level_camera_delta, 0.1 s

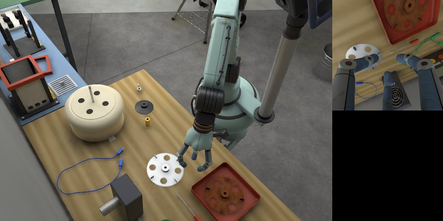R 124 825 454, -10 95 -28, -24 -30 -92, 43, tips 0 -30 146, 25 14 146, -25 14 147. Base. Camera 955, 3 77 64, 100 -4 0

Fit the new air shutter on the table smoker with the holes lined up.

R454505522506511499501t500499500i499500500m500500500 B500500500
